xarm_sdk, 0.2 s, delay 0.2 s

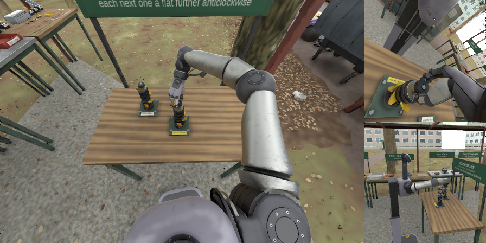R 506 -71 192, 0 -1 -100, -77 64 0, 30, tips 14 17 105, 20 59 106, 6 59 105, -8 36 47. Base. Head -11 57. Camera 120 -16 627, 54 -10 -84, -19 -98 0
arm.set_servo_cartesian([505.9, -71.5, 192.4, -179.9, -0.6, -129.6])
arm.set_gripper_position(312)
arm.move_thumb(14.3, 17.1, 104.7)
arm.move_index(20.4, 59.2, 105.5)
arm.move_middle(5.5, 59.3, 104.9)
arm.move_ring(-8.3, 35.8, 46.6)
base.move(0.0, 0.0, 0.0)
head.move(-11.0, 56.6)

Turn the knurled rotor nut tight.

arm.set_servo_cartesian([506.9, -70.2, 192.8, -179.8, 0.1, -191.9])
arm.set_gripper_position(159)
arm.move_thumb(13.5, 27.1, 102.4)
arm.move_index(19.2, 53.4, 104.3)
arm.move_middle(5.3, 54.8, 103.8)
arm.move_ring(-8.3, 35.4, 46.9)
base.move(0.0, 0.2, 0.0)
head.move(-11.1, 56.5)
